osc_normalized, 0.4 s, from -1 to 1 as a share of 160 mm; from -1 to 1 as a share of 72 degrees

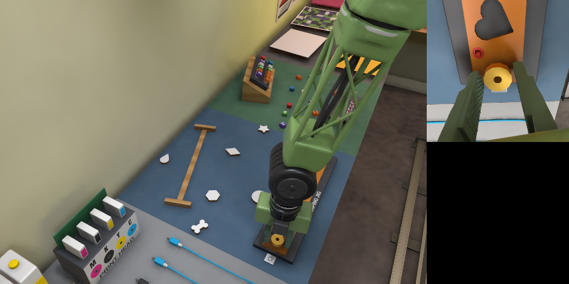R 550 180 28, 0 0 -100, -98 -22 0, 36. Base. Camera 449 649 753, 37 -65 -67, -87 -50 -1

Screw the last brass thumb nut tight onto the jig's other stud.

[0.000, 0.000, 0.000, 0.000, 0.000, 0.487, 0.31, 0.000, 0.000, 0.000]
